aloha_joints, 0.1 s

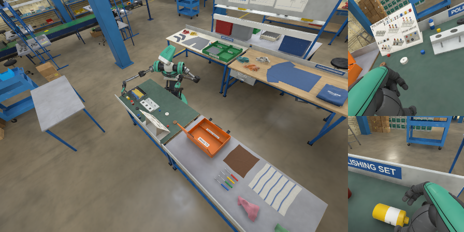R joints 51 64 -17 36 98 -58 -10, 556 -662 55, 30 49 -82, 86 -52 0, 51, tips 15 14 124, 24 80 125, 6 80 125, -10 40 66, -22 39 60. L joints 33 59 -4 136 63 -85 38, 450 203 183, 6 -19 -98, -98 19 -9, 23, tips 15 -21 124, 15 -73 125, 6 -43 74, -10 -40 66, -21 -39 60. Torso joints 197. Base. Camera 2037 787 1656, -58 -25 -78, -26 96 -12
[0.569, 1.026, -0.078, 2.382, 1.102, -1.485, 0.671, 0.24, 0.015, -0.021, 0.124, 0.015, -0.073, 0.125, 0.006, -0.043, 0.074, -0.010, -0.040, 0.066, -0.021, -0.039, 0.060, 0.891, 1.122, -0.291, 0.628, 1.716, -1.018, -0.180, 0.53, 0.015, 0.014, 0.124, 0.024, 0.080, 0.125, 0.006, 0.080, 0.125, -0.010, 0.040, 0.066, -0.022, 0.039, 0.060, 0.197, 0.000, 0.000, 0.000]

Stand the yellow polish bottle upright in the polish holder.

[0.568, 1.026, -0.077, 2.382, 1.102, -1.485, 0.672, 0.23, 0.015, -0.020, 0.124, 0.015, -0.073, 0.125, 0.006, -0.043, 0.074, -0.010, -0.040, 0.065, -0.021, -0.039, 0.059, 0.881, 1.115, -0.289, 0.631, 1.717, -1.007, -0.182, 0.55, 0.015, 0.013, 0.124, 0.024, 0.081, 0.125, 0.006, 0.081, 0.125, -0.010, 0.040, 0.066, -0.022, 0.039, 0.060, 0.197, 0.000, 0.000, 0.000]
